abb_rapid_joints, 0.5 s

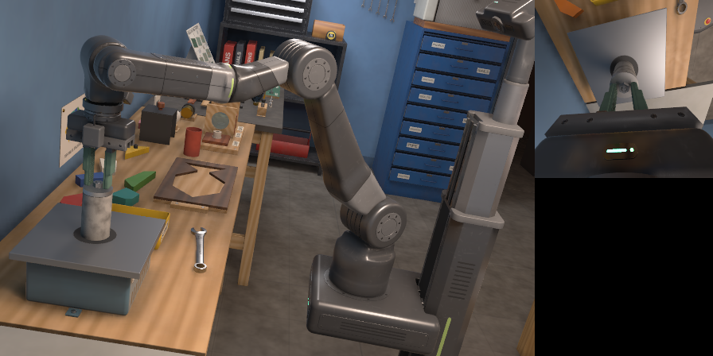R joints -35 45 40 0 95 -52, 619 309 224, 0 0 -100, -100 5 0, 25. Torso joints 348. Base. Camera 269 1303 648, 4 -94 -34, -98 -10 16
MoveAbsJ [-34.8,45.1,39.9,0.0,94.7,-52.4], vmax, fine, tool0;
g_MoveTo 25.0;
Set_torso [347.5];
Set_base [0.0,0.0,0.0];

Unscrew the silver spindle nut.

MoveAbsJ [-34.8,45.2,39.7,-0.2,95.0,9.8], vmax, fine, tool0;
